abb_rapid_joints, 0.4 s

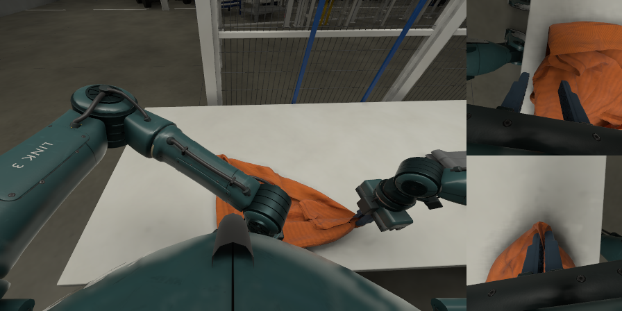R joints 86 84 -114 125 72 -67 -50, 310 -353 868, 1 0 -100, -100 -9 -1, 5. L joints 86 -1 -110 116 77 -75 31, 236 -53 886, 0 1 -100, 100 3 0, 44. Torso joints 435. Base. Head 0 48. Camera 108 0 1361, 67 0 -74, 0 -100 0
T_ROB_R: MoveAbsJ [85.6,83.7,-114.2,125.4,71.6,-66.7,-49.6], vmax, fine, tool0;
T_ROB_R: g_MoveTo 4.7;
T_ROB_L: MoveAbsJ [85.6,-0.6,-109.7,116.0,77.2,-74.7,31.0], vmax, fine, tool0;
T_ROB_L: g_MoveTo 44.4;
Set_torso [434.6];
Set_base [0.0,0.0,0.0];
Set_head [-0.1,48.1];

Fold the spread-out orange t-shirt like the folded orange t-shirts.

T_ROB_R: g_MoveTo 1.5;
T_ROB_L: MoveAbsJ [82.6,-2.5,-112.5,112.7,74.1,-73.1,31.0], vmax, fine, tool0;
Set_head [-0.2,48.1];
